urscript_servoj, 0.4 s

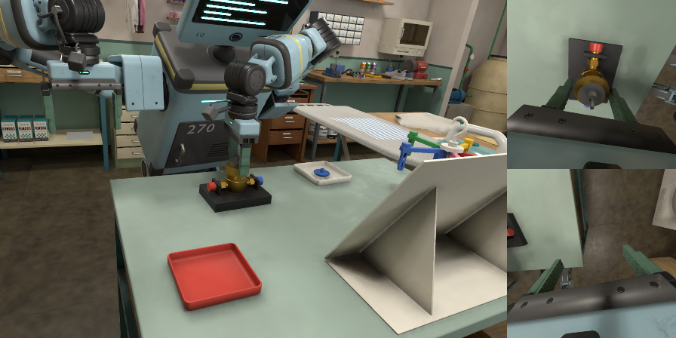R joints 40 110 16 118 119 -101 32, 357 -428 190, 0 0 -100, 0 -100 0, 110. L joints 158 -9 -113 83 -49 71 156, 436 -109 90, 0 1 -100, -98 20 0, 66. Torso joints 329. Base. Camera 1120 -550 411, -76 54 -37, 55 83 10
servoj([0.7042, 1.9136, 0.2791, 2.0511, 2.0767, -1.7652, 0.5548]) # right
rq_move(0) # right
servoj([2.7537, -0.1537, -1.9749, 1.4495, -0.8563, 1.2404, 2.7168]) # left
rq_move(103) # left
set_torso([0.329])
set_base([0.000, 0.000, 0.0000])

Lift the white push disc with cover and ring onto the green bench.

servoj([2.7767, -0.1414, -1.9336, 1.4202, -0.8420, 1.3028, 2.6446]) # left
rq_move(104) # left
